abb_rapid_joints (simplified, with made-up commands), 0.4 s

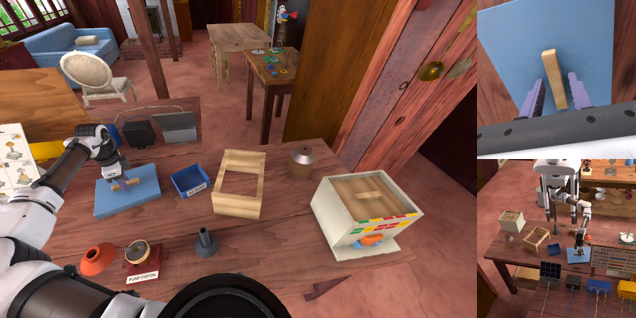R joints -71 88 90 77 -88 -89 68, 752 326 43, 0 0 -100, 96 28 0, 37. Torso joints 665. Base. Camera 250 -14 599, 70 -12 -70, -17 -99 0
MoveAbsJ [-71.1,88.1,90.4,77.0,-88.4,-89.0,67.7], v10, fine, tool0;
g_MoveTo 36.9;
Set_torso [664.7];
Set_base [0.0,0.0,0.0];

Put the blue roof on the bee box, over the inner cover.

MoveAbsJ [-71.1,88.0,90.5,77.0,-88.3,-88.9,67.7], v10, fine, tool0;
g_MoveTo 30.9;
Set_base [0.0,-0.2,0.0];
